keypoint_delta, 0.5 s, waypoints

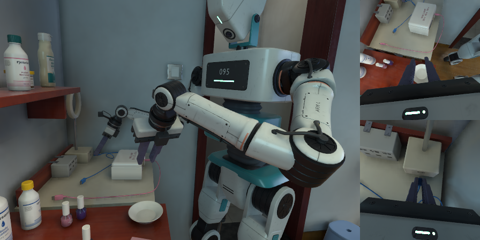R -427 396 1029, -49 86 -9, -18 0 98, 12. L -96 246 603, -29 82 50, 86 0 51, 30. Base. Camera 436, 1 19 98, 100 -5 0

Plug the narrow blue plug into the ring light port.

R497501496493497507496498495 L500500500
